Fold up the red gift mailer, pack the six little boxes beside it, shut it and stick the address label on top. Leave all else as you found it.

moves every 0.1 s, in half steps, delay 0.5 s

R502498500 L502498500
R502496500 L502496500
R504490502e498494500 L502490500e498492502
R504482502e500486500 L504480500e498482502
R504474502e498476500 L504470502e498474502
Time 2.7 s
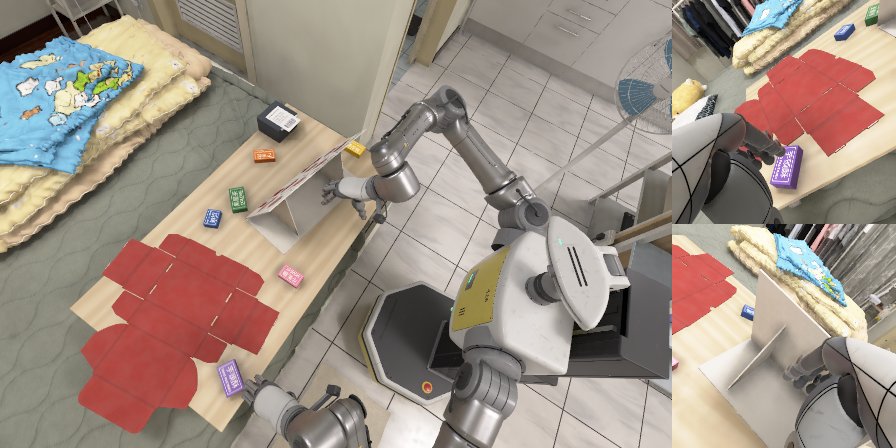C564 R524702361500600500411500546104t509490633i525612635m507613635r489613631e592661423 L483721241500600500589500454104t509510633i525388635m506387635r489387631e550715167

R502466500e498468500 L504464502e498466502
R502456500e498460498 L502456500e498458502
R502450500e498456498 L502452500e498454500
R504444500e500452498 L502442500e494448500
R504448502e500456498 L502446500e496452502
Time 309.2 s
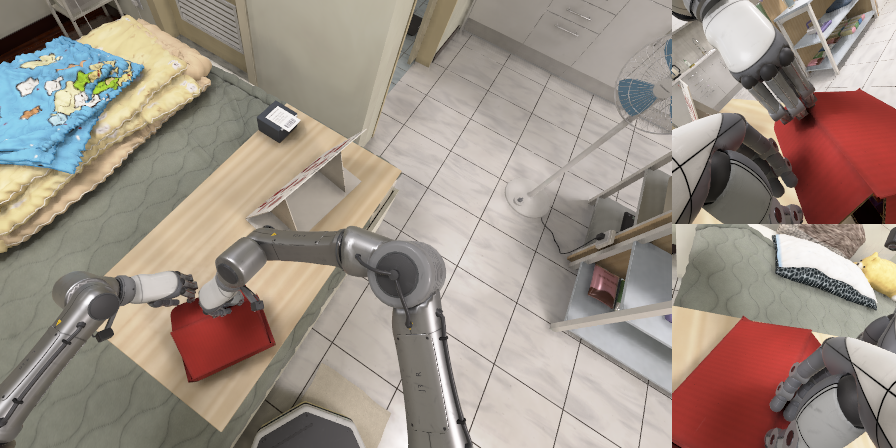C564 R451712293520598507410521462016t516534634i525567635m506567635r489567631e538618287 L418717296508600499409507458016t516465634i525433635m506433635r488432631e373657204

L504528488486500494500i500501500
R502500502 L506528488484502493500
R502502504498500500500 L506526488486502496500
R500504504 L508524488488502496500
R500504502496502502500 L508524486488500496500
R500504502 L506520486490500496500
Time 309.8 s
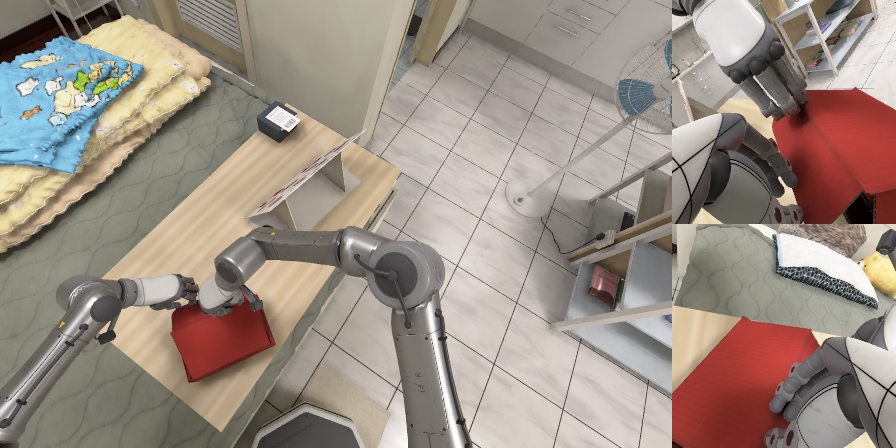C564 R451712293521598506410522462016t516534634i525566635m506567635r489567631e537618287 L418721295510599496409507458016t516465634i525433635m506433635r488432631e374660205

R500504502498500500500i500501500 L506518486492500496500e514508514
R498506504496500500500 L506516486i501499501e508506506
R498508504 L506514488498500500500
R500506504496502500500i499502501 L504510490
hold
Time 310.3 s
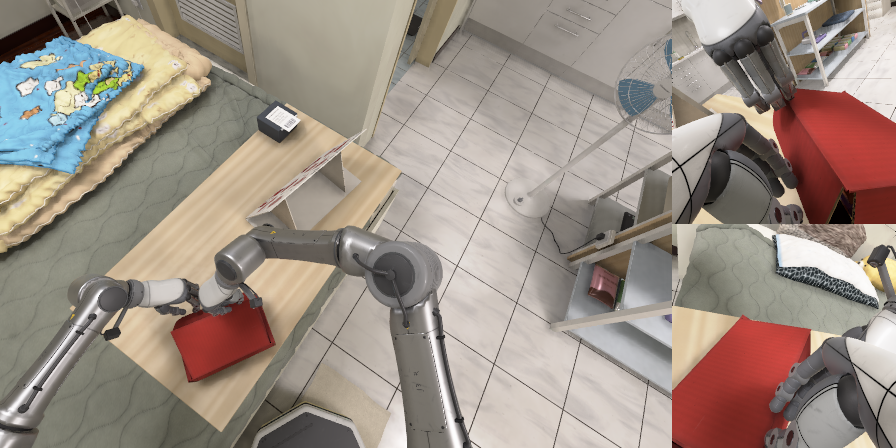C564 R451713294520598504410520462016t516534634i525566635m506567635r489567631e537620288 L420729291515597483409507458016t516465634i525434635m506433635r488432631e378664207

R502498498500500500500 Li500498500
hold
hold
R502500500i501501500 L504500496
R502504502500500502500 L506502496
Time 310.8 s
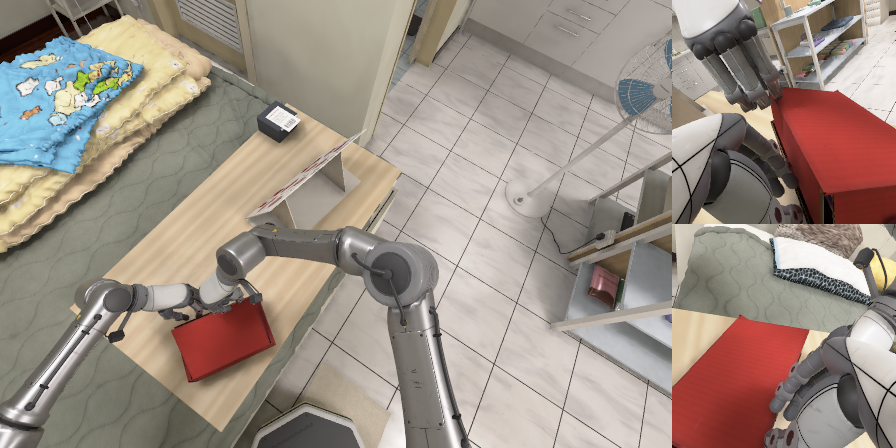C564 R450715295521598501410519462016t516534634i525566635m506567635r489567631e537623288 L421732289516597481409507458015t516465634i525434636m506433635r488432631e378665207

R500514506 L504508498i500498501
R498522510498500504500 L502510502
R498532514498500506500i500501500 L498510506
R498536514498500508500 L496508512
R500534510500500508500 L493508516
R500528504504500508500 L493510516
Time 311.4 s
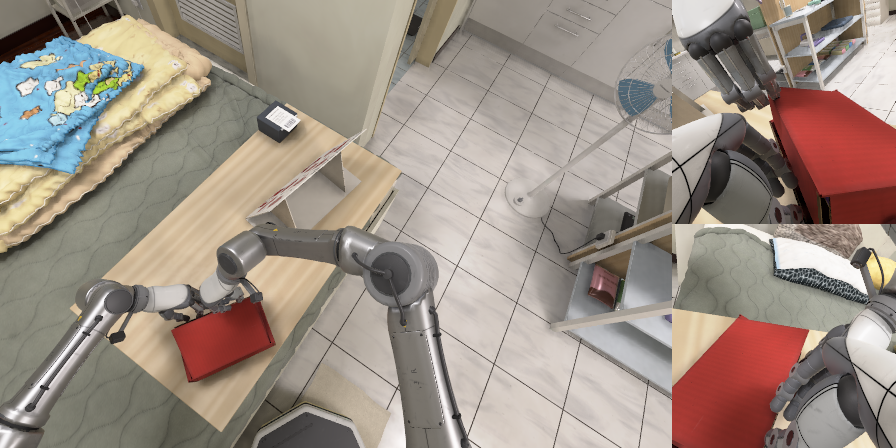C564 R450715295520598501409519462016t516534634i525567636m506567635r489567631e537624289 L421732289516597481409507458016t516465634i525434635m506433635r488432631e378666207

R502530498508500508500 L494520510i500501499
R504536496508498508500 L500528502
R504540494506498506500 L500520496
R504540492 L502506496
R504534490
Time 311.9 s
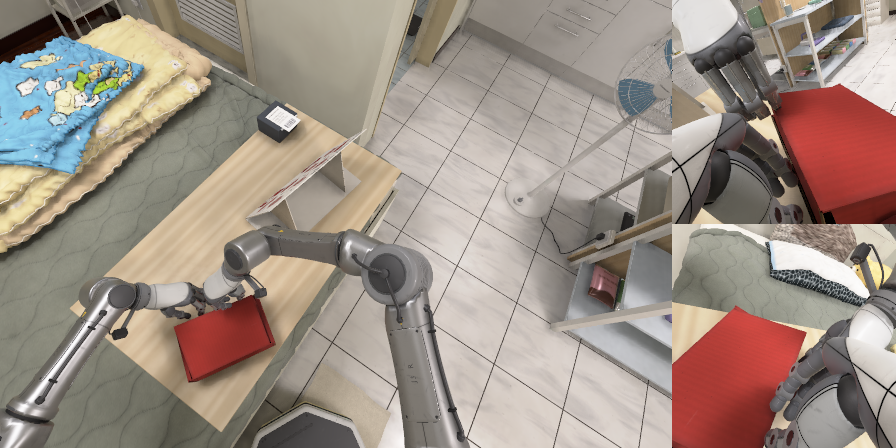C564 R449723299514599499409513461016t516534634i525567635m506567635r489567631e538632290 L420735292516597481409507458016t516465634i525432636m506433635r488432631e382668210

R502528492
R502520496
R502516498 L498492500
R504516498 L478464513504496502500
R506508498i501504502 L453432522508492504500
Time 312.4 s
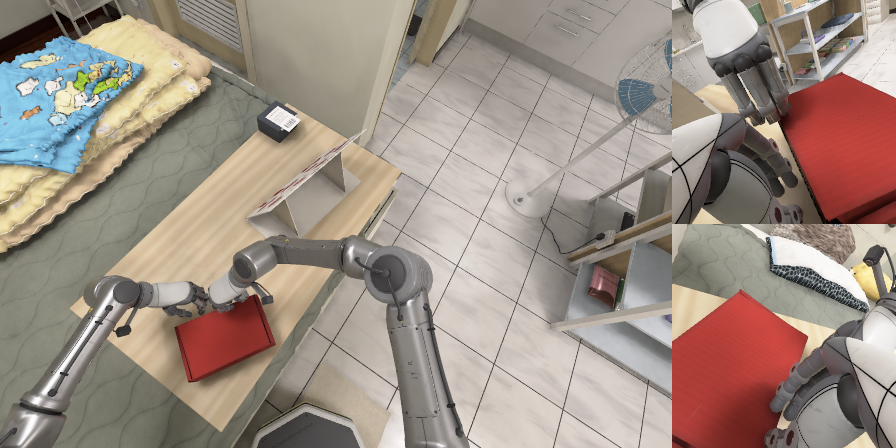C564 R450732298509599504408510461016t516534634i525567635m506567635r489567631e540638291 L420740293516597481409507458016t516465634i525433635m506433635r488432631e383670211

R510476498500502500500i501505502m501503502 L436414502514488506500e453446470
R516440499498506502500i501505502m501503502 L431416466516486509500
R530416495496514506500 L434426430512484506500
R548416492492522510500i500499500m499500500 L439442404506486502500
R560430492490526514500i499498499m499499499 L446458394502488500500
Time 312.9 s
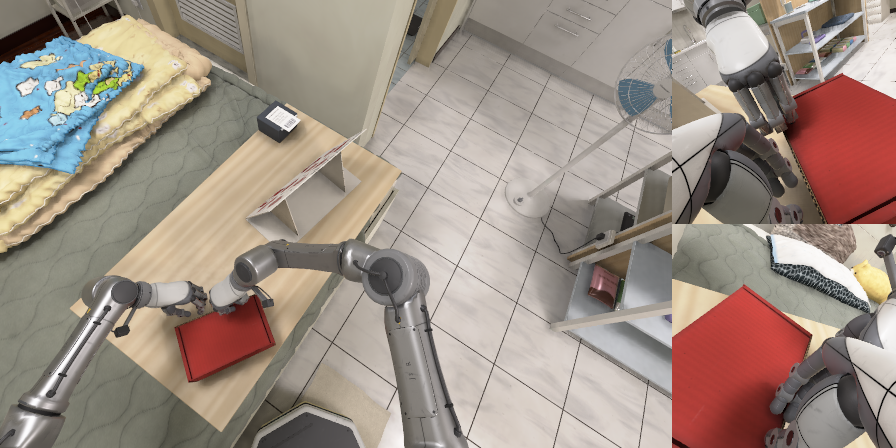C564 R449734297509600504408509461013t516534634i524564634m506565634r489567631e540640291 L417735295516597483410507457016t516465634i525433635m506433635r488432631e382667211

R564438496487528516500 L449466402500488500500e449466402
R564442496487528516500 L468480437e472478439
R560444496488526514500
R540464497490516508500 L502500496
hold
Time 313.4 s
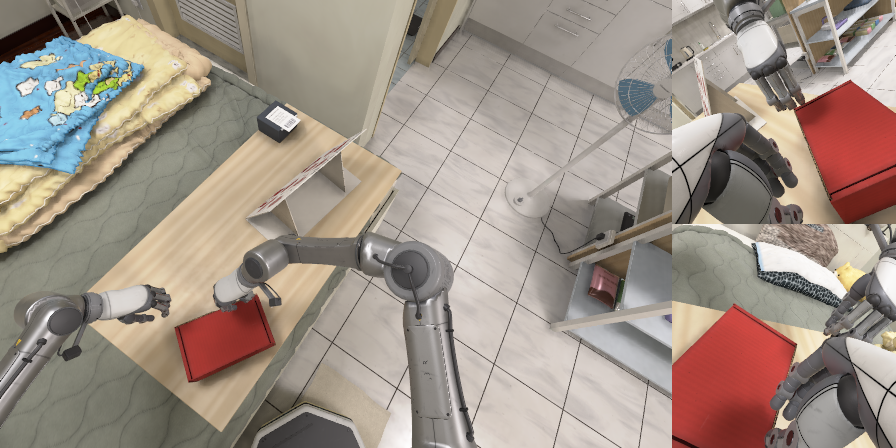C564 R456719296504600499404503472017t516534634i525568636m506568636r489567631e556628291 L400718282512599494416507447016t516465634i525433635m506433635r488432631e361655185

R502500498498500500500
hold
hold
Rt499495501i501506502m500503501r500499500
Rt497482503i501520504m501514503r500489492 L502498498
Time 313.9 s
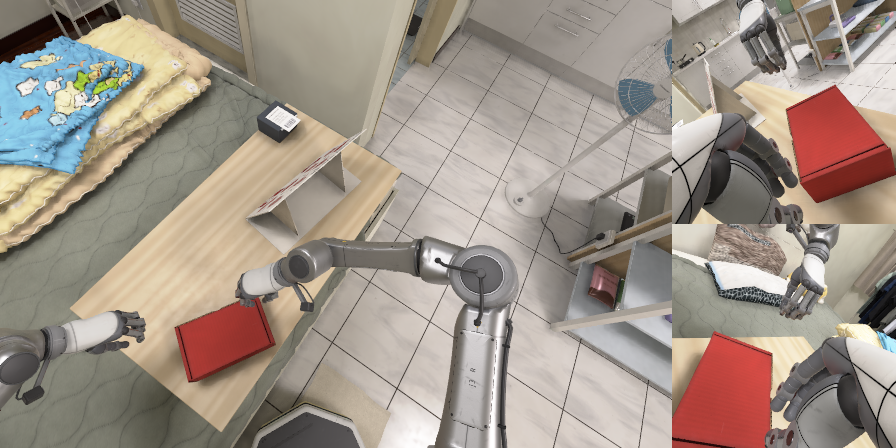C564 R469707295492599491401491492016t516534634i524567635m506567635r489567631e574624287 L394714271512599494418507443016t516465634i525433635m506433635r488433631e357651177

Rt495467501i501536501m501528503r500476472
Rt494463497i500536497m500532501r500478454
Rt496473496i500525496m500531498r501489456
Rm500520497r501499473
hold
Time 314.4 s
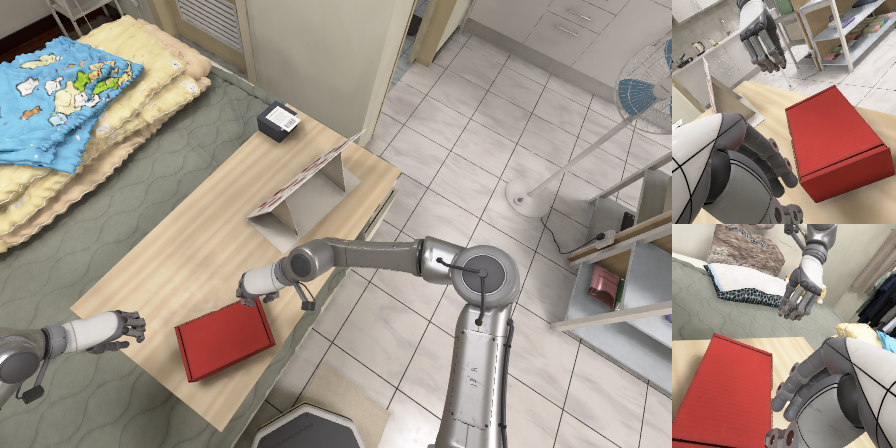C564 R469707295492599490401491491022t515532635i525571637m506569636r489566631e574624287 L394714271512599494418507443016t516465634i525433635m506433635r488433631e357651177

Rr500501495
R506494498500504500500t500503501i500497501m500499500r500501496
R536476505496518502500t501507501i500493501m500495500
R572454511492534502500t502510501i500491501m500491500
R594442513488544502500t502510500i500490500m500490500
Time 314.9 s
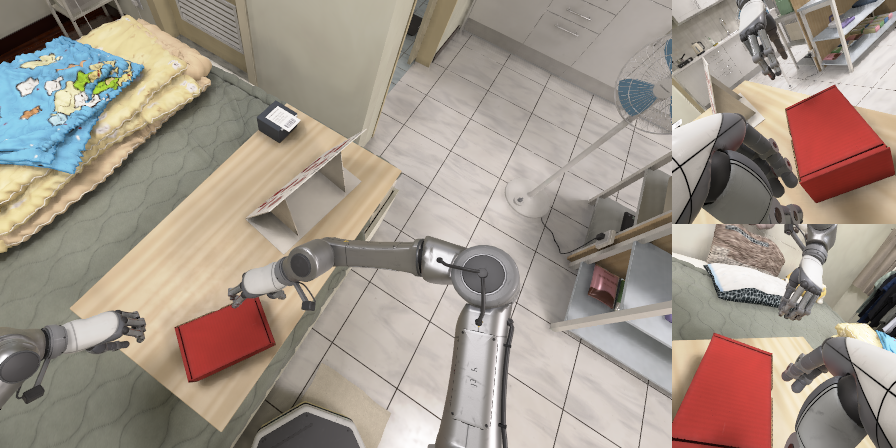C564 R469707295492599490401491491104t509490633i526613635m507611636r489542576e574625287 L394715271512599494418507443016t516465634i525433635m506433635r488433631e357651177

R594440511488546502500t501509500i500490500m500489500 L504496496500500500500
R592442513488546502500t501508500i500491500m500489500
R590444513488544502500t502509500i500491500m500489500
R590444513486544502500t502509500i500491500m500489500
R586446511488542500500t501509500i500491500m500489500
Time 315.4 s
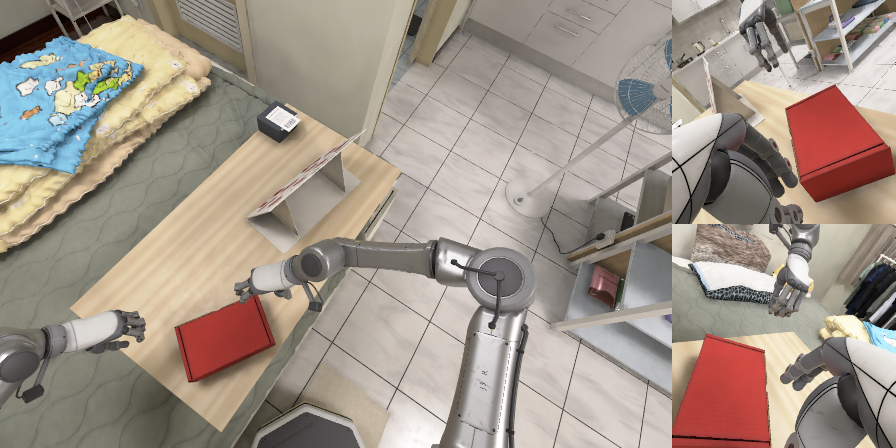C564 R478701297489599488401490508090t510499634i526604636m507606635r489543572e587617281 L394715272512599494418507443016t516465634i525433635m506433635r488433631e357651177

R556464506492528500500t501509500i500490500m500495500
R522484501t500502500i500496500m500495500 L500498498
Rt500502500i500496500m500496500
Rt500500499m500499500
Rt500506499i500495499m500498499r500500499
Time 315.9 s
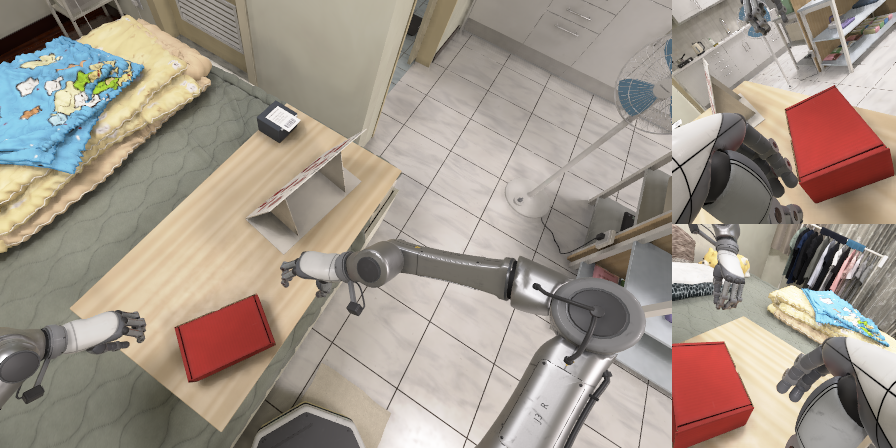C564 R501687300480597483413491548060t512513634i526589636m507588636r489543572e607606264 L394715271513599494418507443016t516465634i525433635m506433635r488433631e357652177

Rt500501500i500500499m500499500r500501500
R502496494t500501500i500500499r500501500
R502496494i500502500r500500501
Rt500501500r500499500
hold
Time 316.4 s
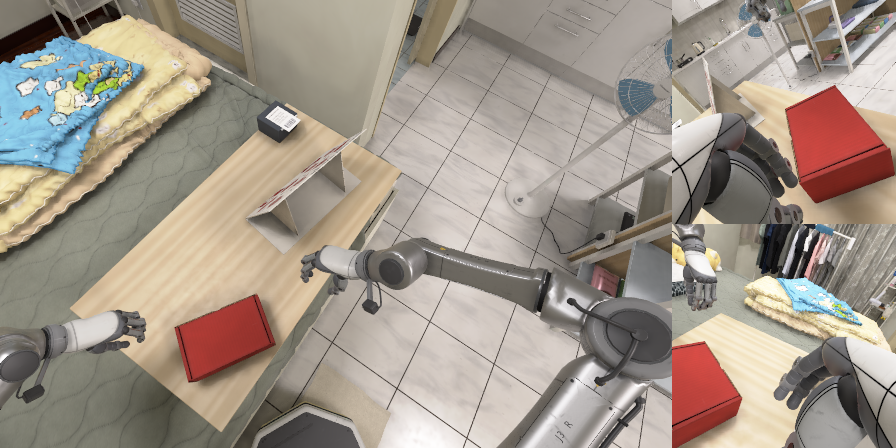C564 R505684301479596482417492555047t513518634i526581636m507582636r489543572e609605261 L394715272513599494418507443016t516465634i525433635m506433635r488433631e357652177

hold
R500494496e494492506 L500494498e502498506
R500482496e494480506 L500482498e502486506
R500464498e494466506 L500464498e502470506
R502450498e496458504 L502452496e502460506
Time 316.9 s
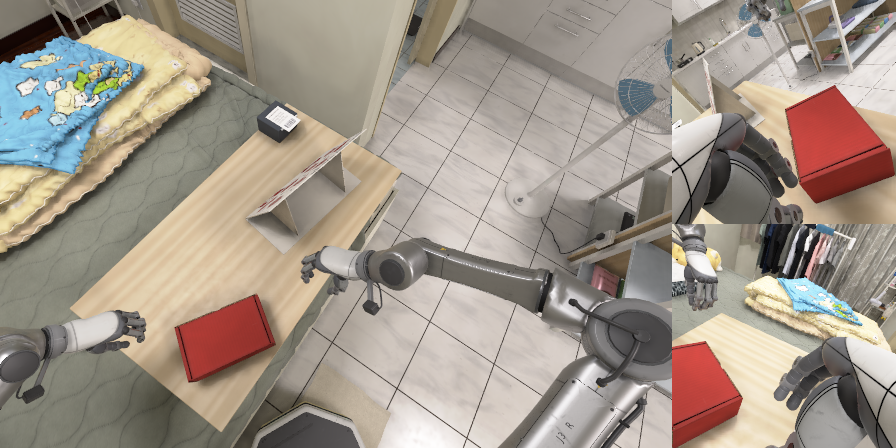C564 R506684301479596483417492555043t514521634i526581635m507581635r489543571e609604261 L394715271512599494418507443016t516465634i525433635m506433635r488433631e357652177

R502442496e496452502 L502444496e502454504
R500446496e494452504 L500448498e502456506
R500456498e492456508 L500454498e504458506
R500468498e492464510 L500468498e504466508
Re494482508
hold
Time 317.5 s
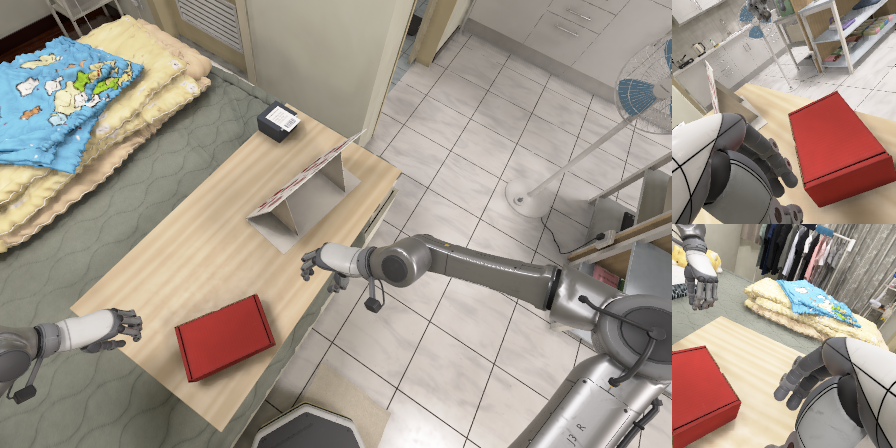C564 R506675301479596483417492555043t514521634i526581635m507580635r489543571e610596261 L394705271512599494418507443016t516465634i525433635m506433635r488433631e357643177

R500500498
hold
hold
hold
B501496502
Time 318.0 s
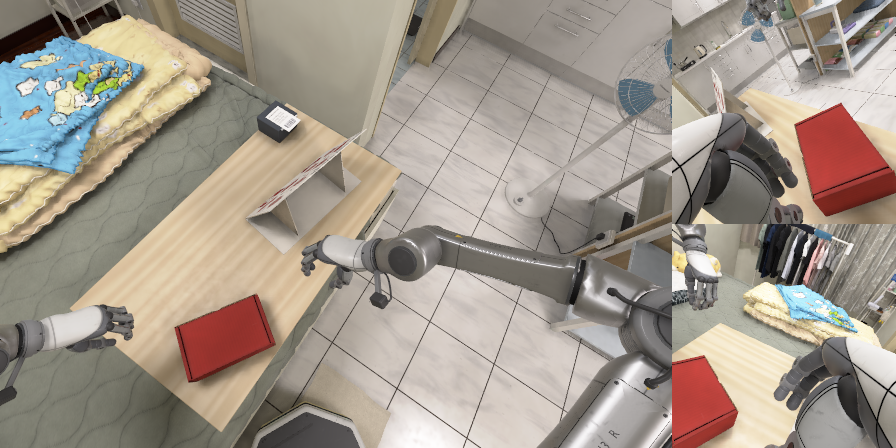C564 R506668300480596483417492555043t514521634i526581635m507580635r489543571e609588261 L394699271512599494418507443016t516465634i525433635m506433635r488433631e357636177

B503490505
B505482508
B507476511
L506498502 B509469514
B511463517
B513456520
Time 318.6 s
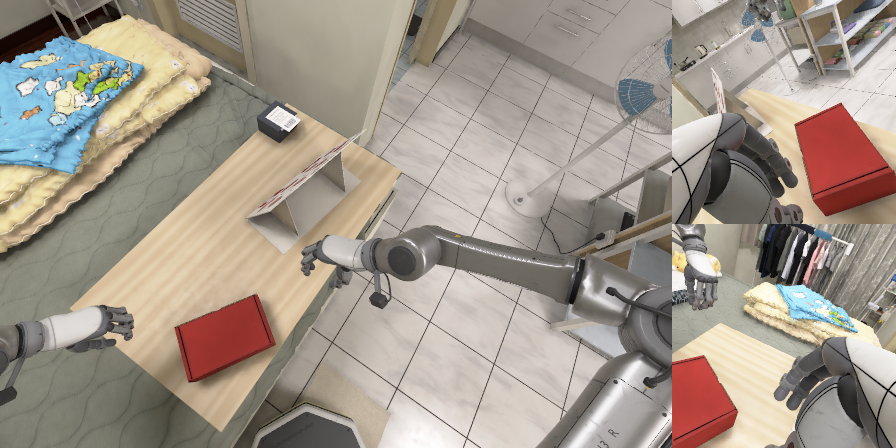C564 R506668301480596483416492554043t514521634i526581635m507580635r489543571e610588263 L394699271513599494418507443016t516465634i525433635m506433635r488433631e358636177

B515451523
B516447525
B517443527
B519438529
B520434530
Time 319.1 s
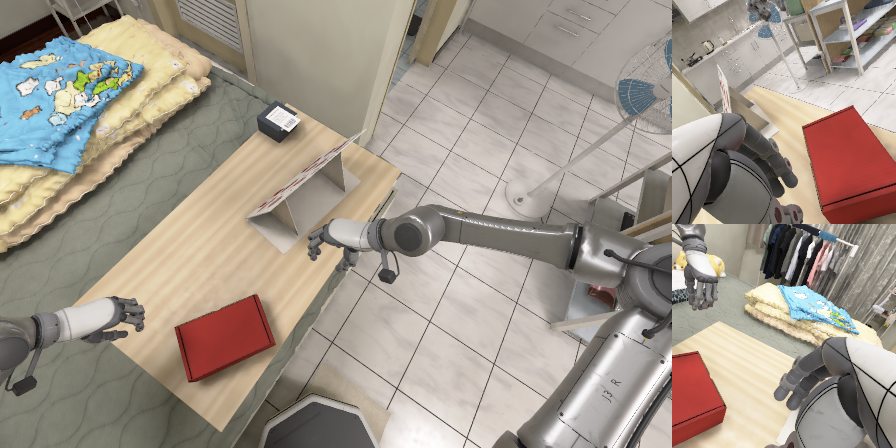C564 R510668313481596482414492550043t514521634i526581635m507580635r489543571e616588280 L401699277513599495421507439016t516465634i525433635m506433635r488433631e370636181

B521431532
B522429533
B523427534
B523427534
B523426534
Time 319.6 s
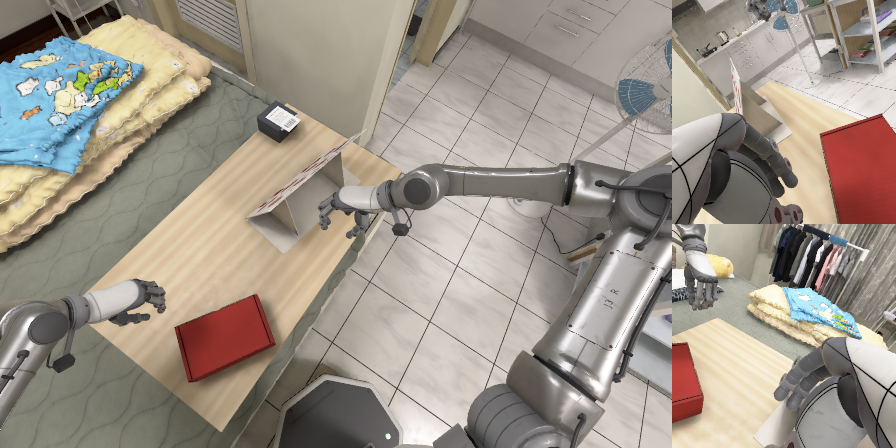C564 R517668334483596480409492541043t514521634i526581635m507580635r489543571e625588312 L411699288513599496428507431016t516465634i525433635m506433635r488433631e390636190

B523426534
B523427534
B522429533
B521432531
B520435530
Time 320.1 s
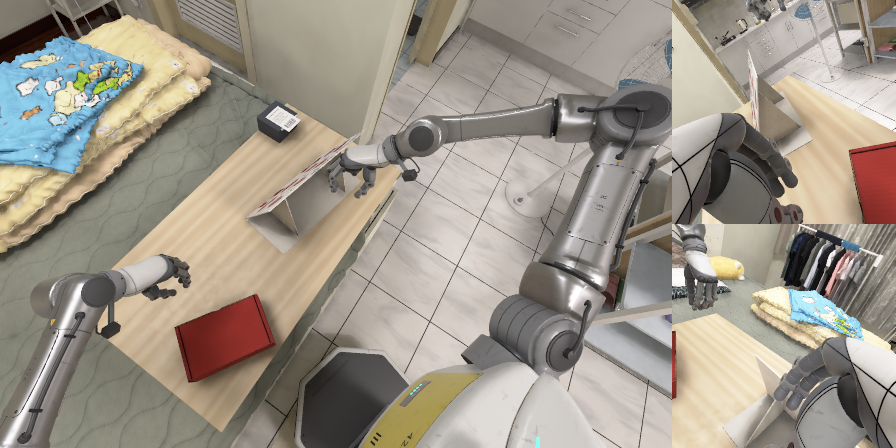C564 R522668362485596478405492530043t514521634i526581635m507580635r489543571e632588353 L422699304514599498437507423016t516465634i525433635m506433635r488433631e413636203

B519438529
B518441528
B516446525
B515451523
B513457520
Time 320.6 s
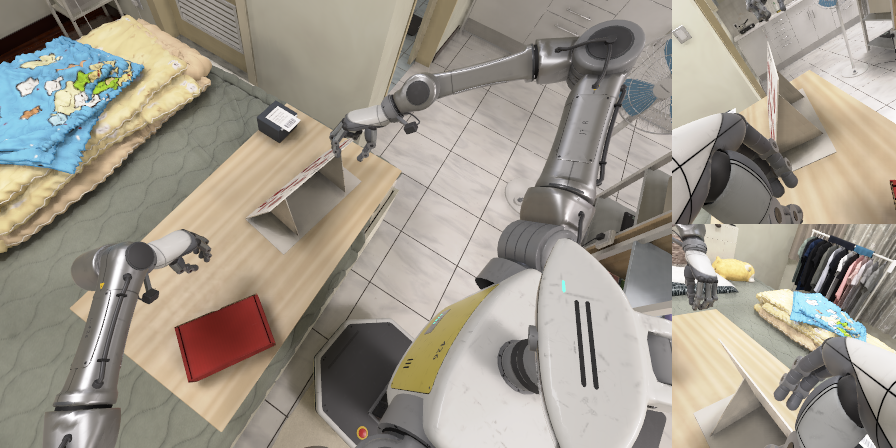C564 R524668389488596476402492519043t514521634i526581635m507580635r489543571e634588392 L432699320514599499446507416016t516465634i525433635m506433635r488433631e433636218

B511463517
B509469514
B507475512
B505482509
B503489505
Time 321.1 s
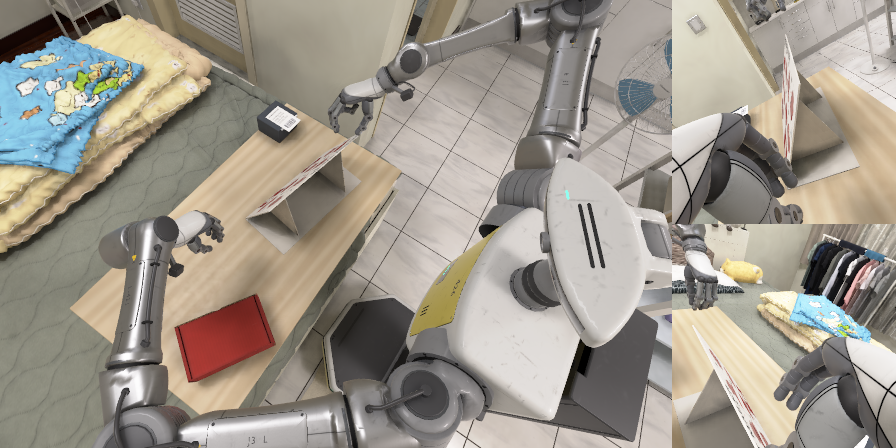C564 R522668409490596475401492510043t514521634i526581635m507580635r489543571e632588422 L437699332514599500454507412016t516465634i525433635m506433635r488433631e448636231

hold
hold
hold
hold
hold
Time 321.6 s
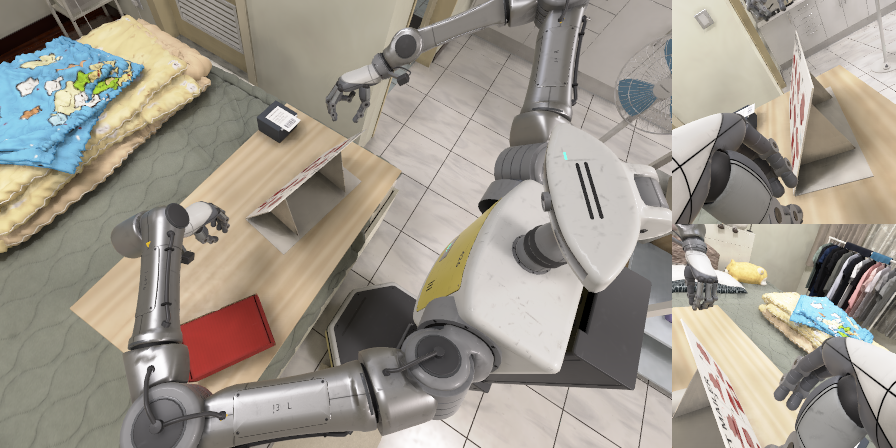C564 R522669418491596474401492506043t514521634i526581635m507580635r489543571e631588435 L439699337514599501457507410016t516465634i525433635m506433635r488433631e454636236

R498500508500500502500
R477502541498506510500
R453506580495510520500
R440510604495514526500
R438512612495514528500
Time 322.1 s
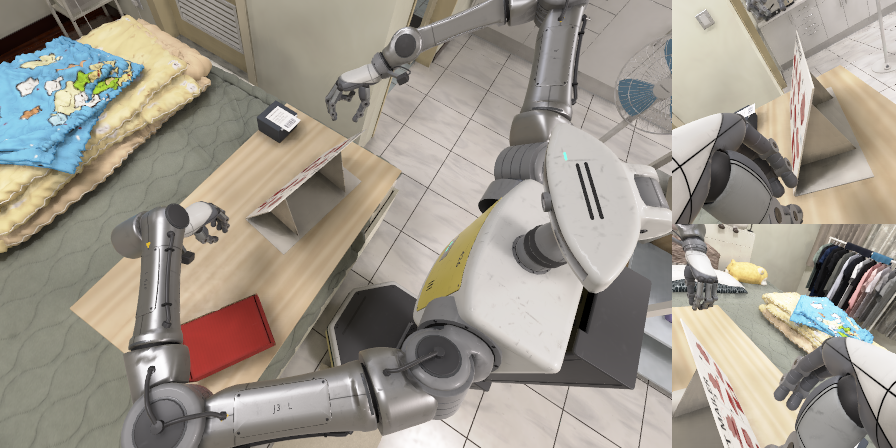C564 R521668418491596475400492506043t514521634i526581635m507580635r489543571e631588435 L439699337514599501457507410016t516465634i525433635m506433635r488433631e454636237

R436512610495516528500
R436512608495516528500
R436510606495516528500
R436512606497516528500
R438526602497516528500
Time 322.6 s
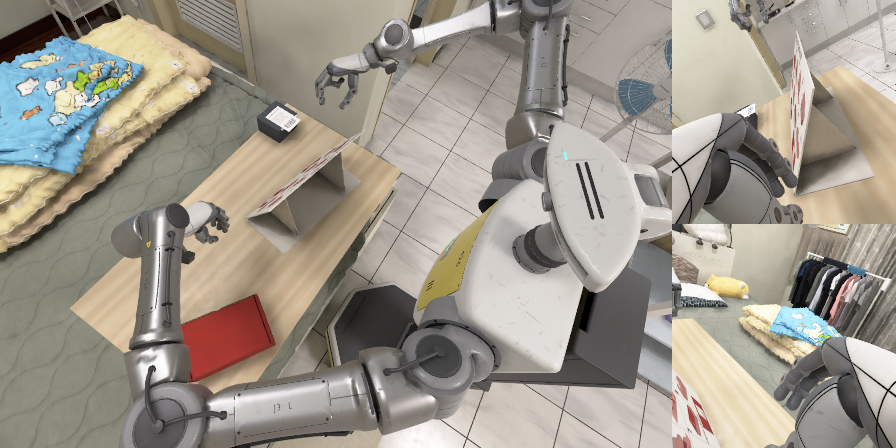C564 R507670440472592472404476515043t514521634i526581635m507580635r489543571e628602441 L439699337514599501457507410016t516465634i525433635m506433635r488433631e454636237

R443544590497514526500
R458572569497512520500
R472594545500510514500
R487606522500506508500
R496610508
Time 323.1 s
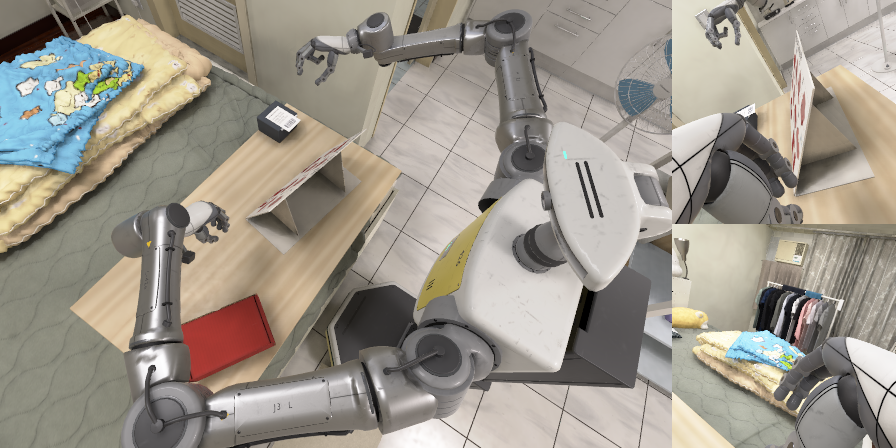C564 R492674465452583473413458527043t514521634i526581635m507580635r489543571e619626446 L439699337514599501457507410016t516465634i525433635m506433635r488433631e454636237

R498610500
R500610498
R500610498
R500602498
R500566496
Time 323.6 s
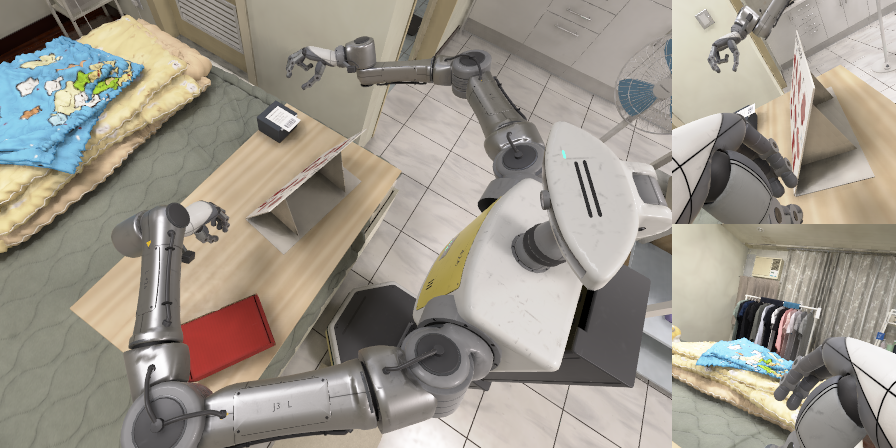C564 R485697477442577474420450533043t514521634i526581635m507580635r489543571e610652444 L439699337514599501457507410016t516465634i525433635m506433635r488433631e454636237

R502522496
hold
hold
hold
R500498498
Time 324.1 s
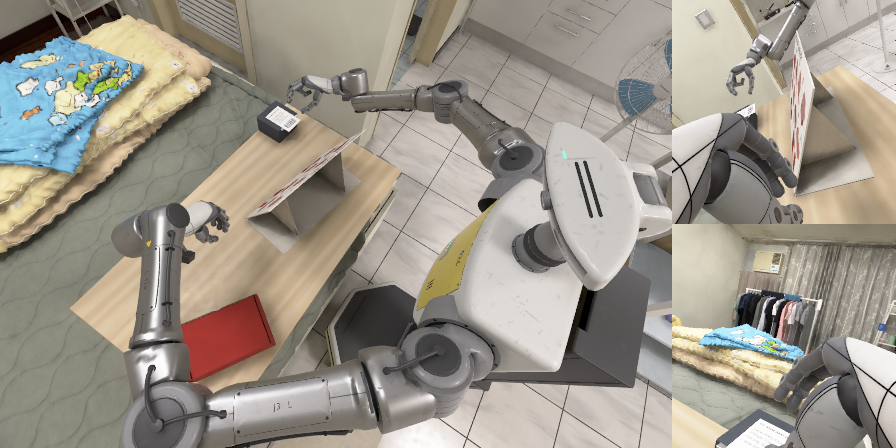C564 R485723477442577474420450533043t514521634i526581635m507580635r489543571e603670438 L439699337514599501457507410016t516465634i525433635m506433635r488433631e454636237

R494510490
R487532474
R483550463
R481558463
R481550479
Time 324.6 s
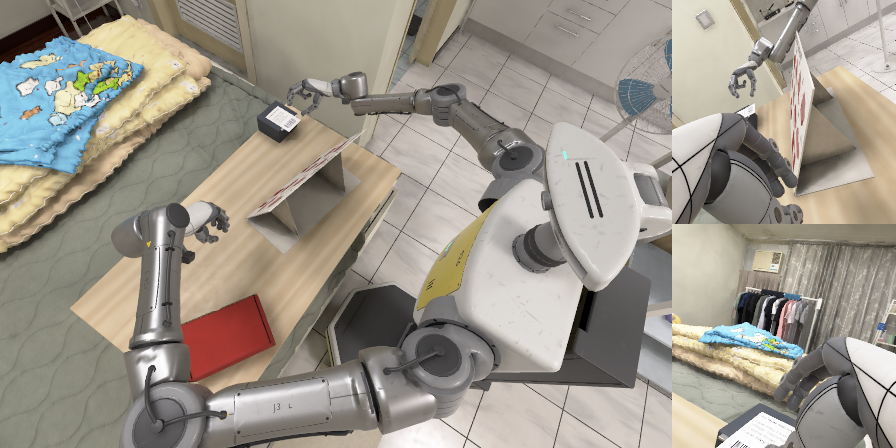C564 R485723477442577475420450533043t514521634i526581635m507580635r489543571e603670438 L439699337514599501457507410016t516465634i525433635m506433635r488433631e454636237

R478536495
R476518509
R473506515
R480498513
hold
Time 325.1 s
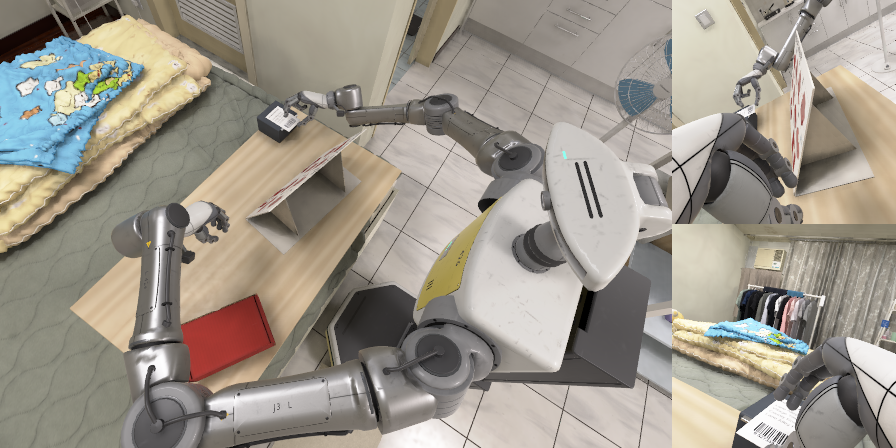C564 R480735471442577474420450533043t514521634i526581635m507580635r489543571e598679433 L439699337514599501457507410016t516465634i525433635m506433635r488433631e454636237

hold
hold
hold
R506496496t500503500i500497500m500496500
R508494494t501504500i500496500m500495500
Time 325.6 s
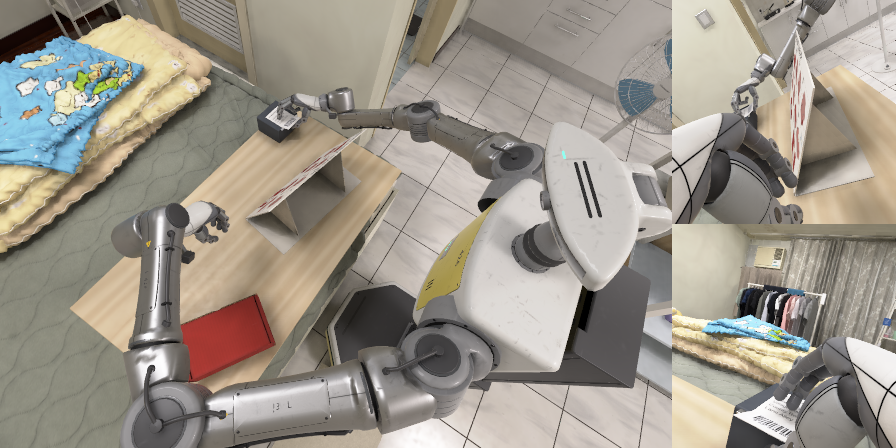C564 R474737474442577474420450533043t514521634i526581635m507580635r489543571e586680429 L439699337514599501457507410016t516465634i525433635m506433635r488433631e454636237

R510492492t501504500i500496500m500495500
R512490492t501504500i500496500m500495500
R512488492i500496500m500495500
R510490494t501503500i500496500m500495500
R506490494t501503500i500496500m500495500
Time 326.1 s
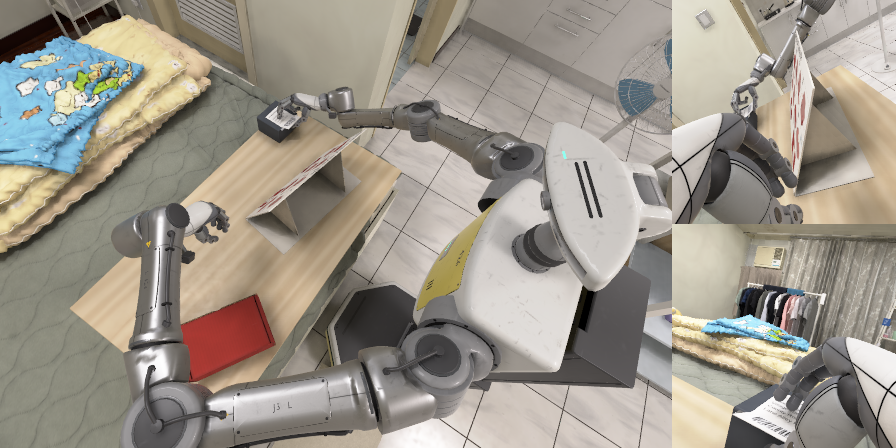C564 R475737473442577475420450533037t514524634i526578635m507576635r489543571e588680429 L439699337514599501457507410016t516465634i525433635m506433635r488433631e454636237

R506488496t501504500i500496500m500495500
R504488496i500496500m500495500
R504488496t501504500i500496500m500494500
R504490496i500496500m500494500
R504492498t501504500i500495500m500494499
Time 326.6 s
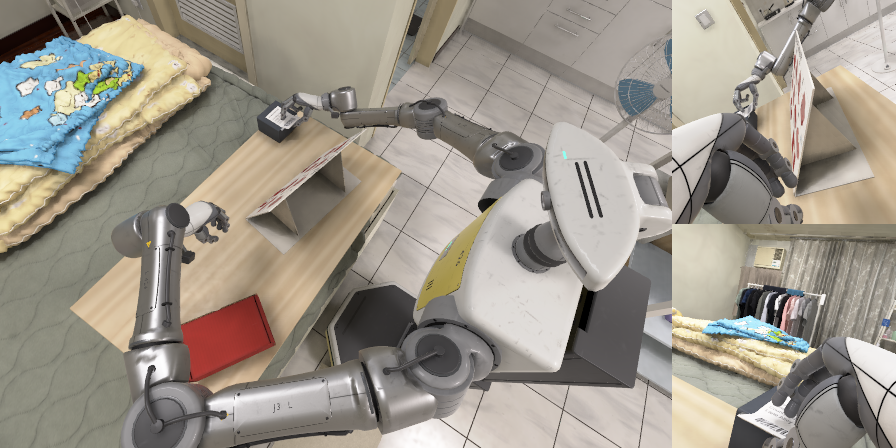C564 R477735473442577475420450533027t515528634i526572635m507570636r489543571e593679431 L439699337514599501457507410016t516465634i525433635m506433635r488433631e454636237

Rt501504500i500495500m500494499
R502494498i500495500m500495500
R504494498t501504500i500495500m500496500
Rt501504500i500495500
Ri500495500
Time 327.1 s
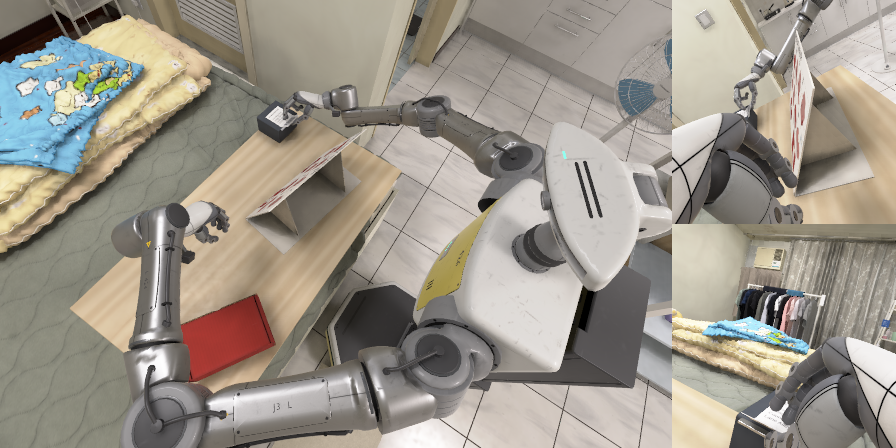C564 R478733472442577475420450533014t516533634i526566635m507561635r489543571e595678433 L439699337514599501457507410016t516465634i525433635m506433635r488433631e454636237

Rt501504500i500495500
hold
Rt501504500i500499499
Rt500505498i499497498m500498499
Rt501511496i498494497m500495497r500500497
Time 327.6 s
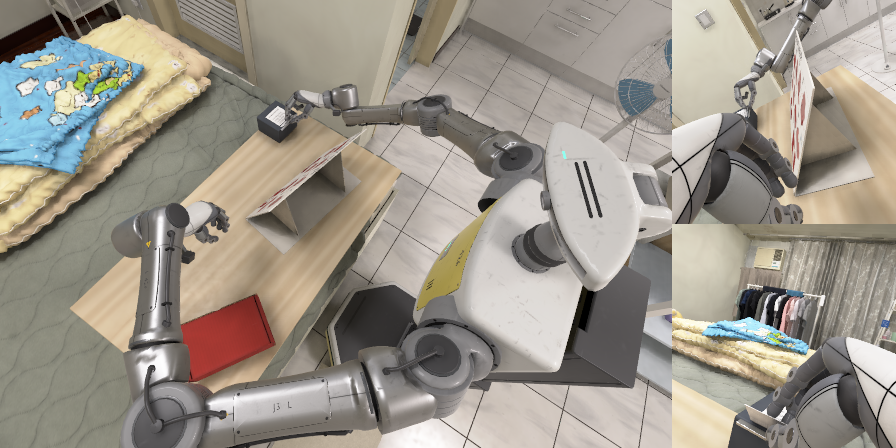C564 R478733473442577475420450533001t517539634i526558636m507555635r489543571e595677433 L439699337514599501457507410016t516465634i525433635m506433635r488433631e454636237

Rt501516494i497491497m499492496
Rt501515495r500500497
R502490498t501515495i498491497r500500497
R500480498t501515495m500494497r500500497
R498466500t501515494r500500497
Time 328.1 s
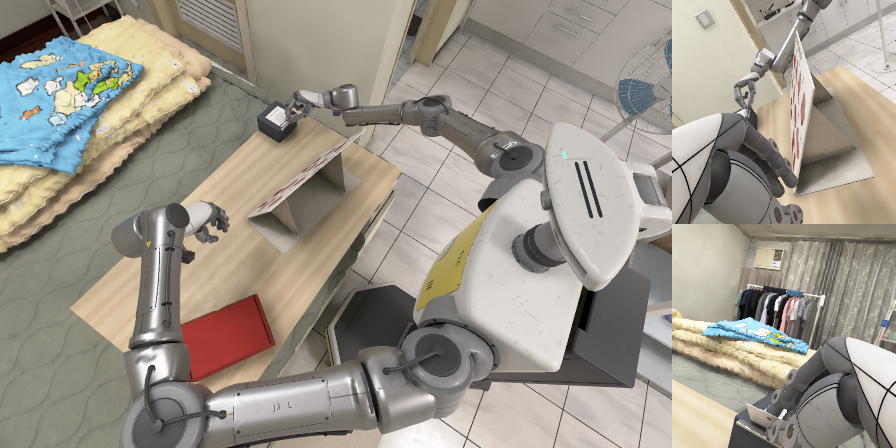C564 R478733473442577475420450533000t517542634i526556635m507554635r489543571e595677433 L439699337514599501457507410016t516465634i525433635m506433635r488433631e454636237

R498456500t501515494r500501497
R498448500t501515494r500501497
R500442500t501514495i498493497r500501497
R500438498t501515495
R502436496t500515495r500501498
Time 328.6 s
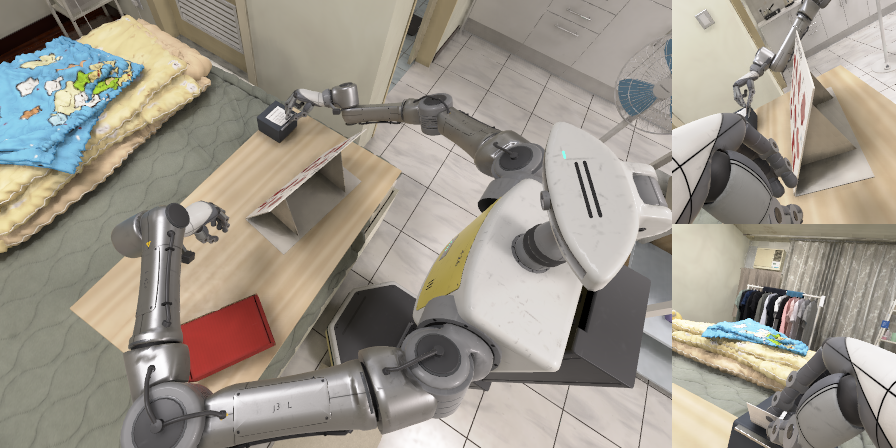C564 R478729473442577475420450533000t517542634i526555635m507553634r489543565e596675434 L439699337514599501457507410016t516465634i525433635m506433635r488433631e454636237

R506434494t500515495
R510432492t500514495r500502499
R510446492t500514494
R508470494t500514494
Rt500514494
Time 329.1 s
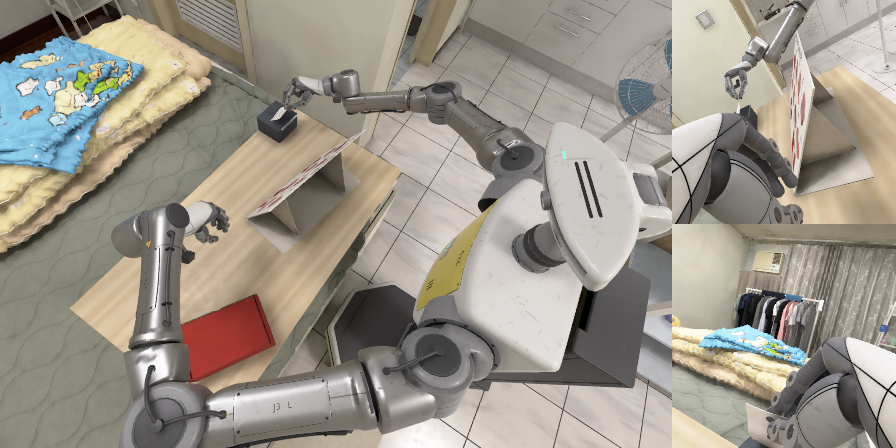C564 R477715473442577475420450533000t517542634i526554635m507554635r489545561e600666439 L439699337514599501457507410016t516465634i525433635m506433635r488433631e454636237

Rt500514495
Rt500515495
Rt500515495
Rt500515495
R500498498t500514494
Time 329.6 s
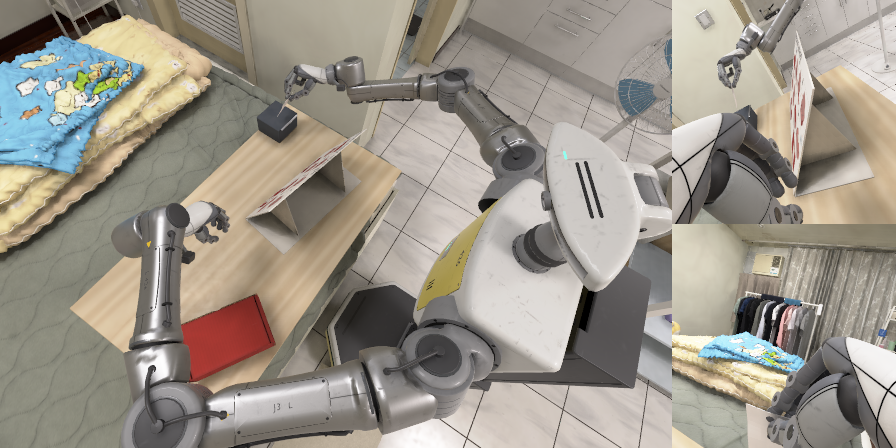C564 R479705472442577475420450533000t517542633i525554635m507554634r489546560e605659442 L439699337514599501457507410016t516465634i525433635m506433635r488433631e454636237

Rt500514494
Rt500514494
Rt500514495
Rt500515495
R502488496t500515495 L502500492500498500500t500503500i500498500m500497500r500498500
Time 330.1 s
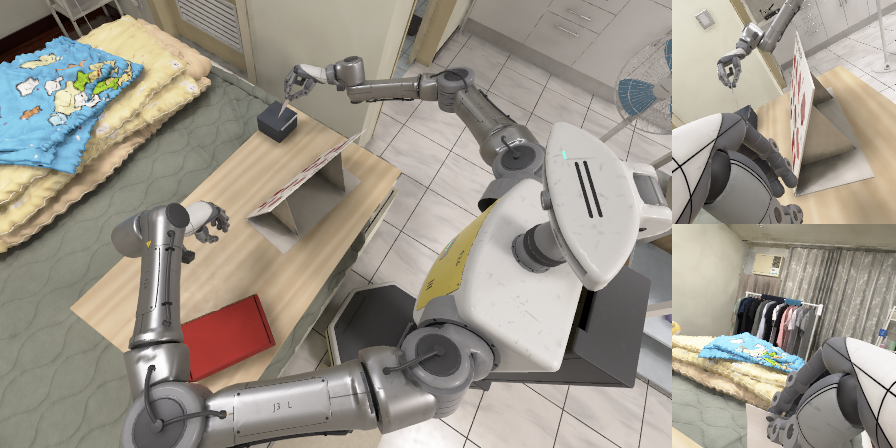C564 R478705472442577475420450533000t517542634i525554635m507554635r489546560e605659442 L439699337514599501457507410016t516465634i525433635m506433635r488433631e454636237

R502448486500498500500t500515495 L503504468500492500500i500497500r500497500
R503404476500496500500t500514495 L502510442500484500500r500498500
R503376464500494500500t500514495 L503512424498480500500
R502376456500494500500t500514495 L503514420498480500500
R498392440498492500500t500514495i498494498 L503514424498480500500
R493414422498490500500t500514495 L503516426500480500500e522482437
